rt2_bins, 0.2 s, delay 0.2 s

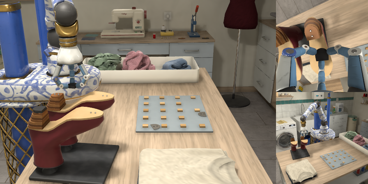R 198 -405 255, -1 2 -100, 76 64 1, 31, tips 0 -24 132, 21 11 132, -21 11 132. Base. Camera 463 -1462 637, -3 93 -36, 100 3 -2

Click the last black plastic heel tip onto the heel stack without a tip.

0 123 126 127 127 128 130 226 128 128 128 128 128 128 128 128 128 128 128 128
